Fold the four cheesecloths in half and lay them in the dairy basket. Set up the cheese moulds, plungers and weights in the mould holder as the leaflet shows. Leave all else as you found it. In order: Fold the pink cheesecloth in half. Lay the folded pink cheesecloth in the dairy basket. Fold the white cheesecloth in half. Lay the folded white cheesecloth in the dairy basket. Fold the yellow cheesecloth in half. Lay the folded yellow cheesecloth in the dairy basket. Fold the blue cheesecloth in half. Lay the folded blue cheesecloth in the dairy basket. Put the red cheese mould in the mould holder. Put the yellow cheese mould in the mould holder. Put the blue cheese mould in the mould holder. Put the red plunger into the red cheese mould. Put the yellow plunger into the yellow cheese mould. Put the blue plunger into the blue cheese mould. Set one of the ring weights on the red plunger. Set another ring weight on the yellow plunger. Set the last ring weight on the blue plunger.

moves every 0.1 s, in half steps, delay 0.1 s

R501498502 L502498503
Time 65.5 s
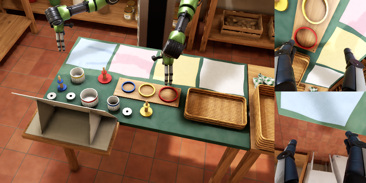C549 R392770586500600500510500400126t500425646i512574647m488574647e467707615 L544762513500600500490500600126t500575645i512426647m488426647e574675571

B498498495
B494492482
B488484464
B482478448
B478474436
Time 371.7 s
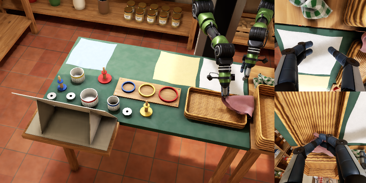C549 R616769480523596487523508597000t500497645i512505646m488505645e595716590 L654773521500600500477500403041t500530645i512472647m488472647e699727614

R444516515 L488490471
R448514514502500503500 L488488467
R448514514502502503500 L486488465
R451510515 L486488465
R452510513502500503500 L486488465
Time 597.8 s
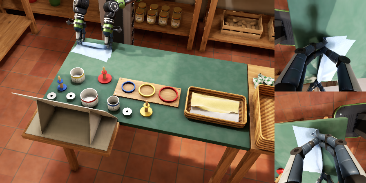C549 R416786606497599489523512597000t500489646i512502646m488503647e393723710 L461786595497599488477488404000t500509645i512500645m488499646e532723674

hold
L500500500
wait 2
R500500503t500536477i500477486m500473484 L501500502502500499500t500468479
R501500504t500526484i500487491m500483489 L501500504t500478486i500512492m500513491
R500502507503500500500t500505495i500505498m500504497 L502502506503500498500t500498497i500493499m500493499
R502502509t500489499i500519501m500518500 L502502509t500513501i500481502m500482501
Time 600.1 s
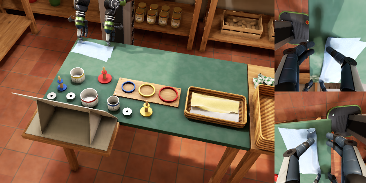C549 R418785615499600498523502597031t500475645i512523647m488523646e391721713 L463785604500600498477498403030t500524646i512477646m488477647e536722675

R498474491 L497474490
R495482484 L496484485
R494490479 L494492479
R493496470 L493496470
R493500468 L492498466
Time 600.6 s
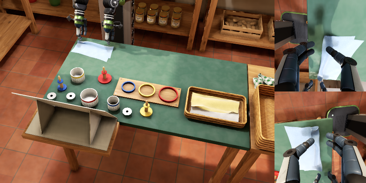C549 R417781612500600500523500597031t500475645i512523647m488523646e392722711 L462781602500600500477500403030t500524646i512477646m488477647e533723674

R494500472 L495498474
R496500485 L496500485
L499498496500500500500
hold
hold
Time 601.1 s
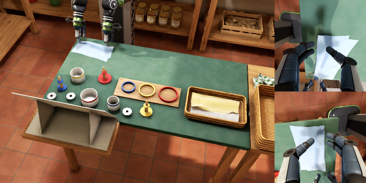C549 R416781608500600500523500597031t500475645i512523647m488523646e395723708 L461781598500600500477500403030t500524646i512477646m488477647e529724673

hold
R501502504 L498502497t500504500i500496500m500496500
R502506509 L495506494
R503510510 L494510489i500496500m500496500
R502514513 L494514489
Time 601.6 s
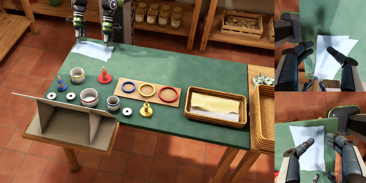C549 R416782609500600500523500597031t500475645i512523647m488523646e395723708 L461781597500600500477500403037t500527646i512474646m488474647e529724672

R503518510 L494518492t500501500
R502522509 L496522495
R502526506 L499526498
R501528504 L500528500
R501528502 L500528500
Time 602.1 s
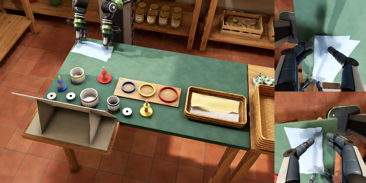C549 R417786610500600500523500597031t500475645i512523647m488523646e394723709 L460785596500600500477500403039t500529646i512472647m488473647e527725671

R501526502 L501526502
R500518500 L500520500
hold
R500504503
hold
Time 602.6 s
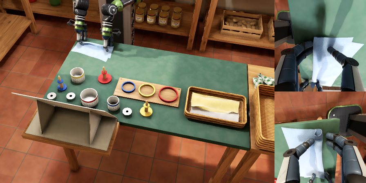C549 R417789610500600500523501597031t500476645i512523647m488523646e394723709 L460789595500600500477499403038t500528645i512472647m488473647e527725671

Rt500500501
Rt500501501
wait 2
R500506500t500505500i500495500m500496500 L501504504t500497500i500504500m500504500
R499506498t500506500i500494500 L500504507t500496500i500505500m500505500
R498506497i500494500m500496500 L502504509
R498506497t500499500i500494500m500495500 L503504510t500495500i500505500m500505500
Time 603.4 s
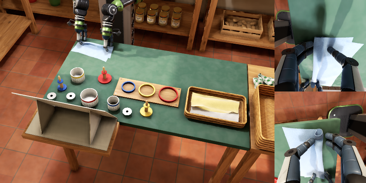C549 R417789610499600499523501597025t500478646i512520647m488521646e394723709 L460789595500600499477499403035t500527645i512475646m488474647e527725671

R499506498t500498500i500494500 L504504512i500505500m500505500
R498504497i500494500m500495500 L504504512t500495500i500505500m500505500
R498504494i500494499m500495500 L504504512t500495500i500505500m500505500
R497504492i500493499m500495500 L503504510t500501500i500505500m500505500
R497506490t500499500i500493499m500495500 L503504508i500505500m500505500
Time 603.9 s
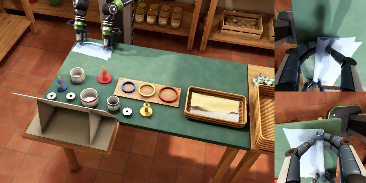C549 R417789609500600500523500597019t500479645i512515647m488515646e395723708 L460789597499600499477499403024t500523645i512482647m488481647e528724672

Ri500494500m500495500 L503504508i500505500m500505500
R498504494i500495500m500495500 L504504509i500505500m500505500
Ri500495500m500495500 L503504510i500505500m500505500
Ri500494500m500495500 L503504510i500505500m500505500
Ri500493499m500495500 L503504510i500505500m500505500
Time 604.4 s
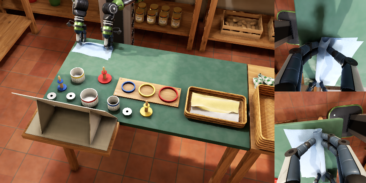C549 R416789608500600500523500597013t500479645i512510647m488508647e395724707 L461789599499600499477499403020t500526645i512489647m488489647e529724672

Ri500492499m500494500 Lt500499500i500505500m500505500
Rm500494499 Lt500499500i500505500m500505500
Ri500491498 Lt500499500i500505500m500506500
Ri500493498m500499499 Li500506500m500506500
Rt500512496i500486494m500491496 Lt500487496i500510495m500509495
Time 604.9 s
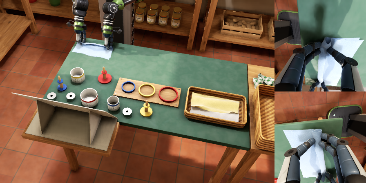C549 R416789608499600500524500597010t500478645i512509648m488501647e395724707 L461789600500600499477499403014t500526645i512495647m488496647e530724672

Rt500525489i500477488m500482490 Lt500474489i500519489m500517489
Rt500531483i500473484m500476485 Lt500467483i500525484m500523485
Lt500473486m500518489
Lt500476488i500521487
hold
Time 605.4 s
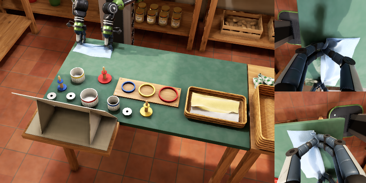C549 R416789607500600499523501597000t500485643i512499644m488497644e395724707 L461789600500600500477500403000t500514641i512502644m488504643e530724672

hold
R500494503 L500492500
R500484503 L502482499
R500472503 L500472497
R500462503t500526486 L500464497
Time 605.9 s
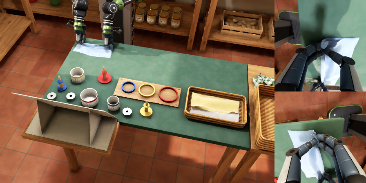C549 R416789608500600500523501597000t500485643i512499644m488497644e395724707 L461788600500600500477500403000t500514641i512503644m488504643e530724672

R500458503 L500460497m500518489
R500454503 L499454496
R500452503 L500452493
R498450501 L498448491
R499446496 L498446487
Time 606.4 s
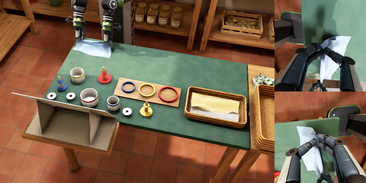C549 R416781608500600500523500597000t500485643i512499644m488497644e395724708 L461781599500600500477500403000t500514641i512503644m488504643e530724672

R498442491 L497444482
R496440481 L495440476
R493438470 L493438470
R488442461 L491442462
R489446456498500501500 L492446456497500500500
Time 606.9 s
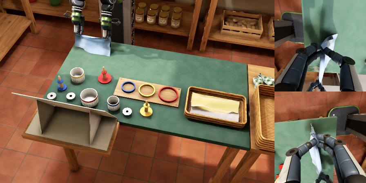C549 R416770606500600500523501597000t500485643i512499644m488497644e396724705 L460770595500600500477500403000t500514641i512503644m488504643e526725670

R487452450 L490454450
R486458445 L487458447
R485464441 L485462441
R486468438497500500500 L485466436498500501500
R485470434 L485470434
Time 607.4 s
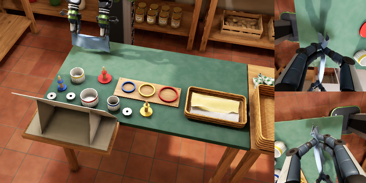C549 R413760596499600499523501597000t500485643i512499644m488497644e400727695 L457760585500600499477499403000t500514641i512503644m488504643e518727664

R483472430 L485474431
R483476430 L485478431497500500500
R483480430498500501500 L485482431
R483486435 L485484434
R485488441 L485488441
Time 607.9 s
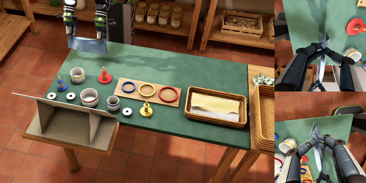C549 R410756582500600498523502597000t500485643i512499644m488497644e403727681 L454756571499600498477498403000t500514641i512503644m488504643e509727654

R490492460 L491492459
L496494478
R498496494
hold
Li500520487
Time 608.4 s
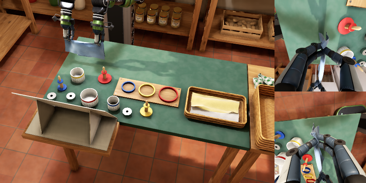C549 R408754574499600498523502597000t500485643i512499644m488497644e404727674 L452754563499600498477498403000t500514641i512503644m488504643e505727648

hold
Lm500518489
hold
hold
hold
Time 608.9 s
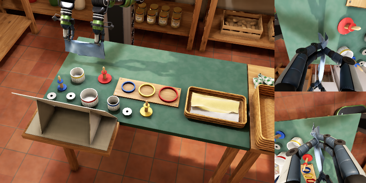C549 R408754574499600497523503597000t500485643i512499644m488497644e404727674 L452754563499600498477498403000t500514641i512503644m488505643e505727648

hold
hold
hold
hold
hold
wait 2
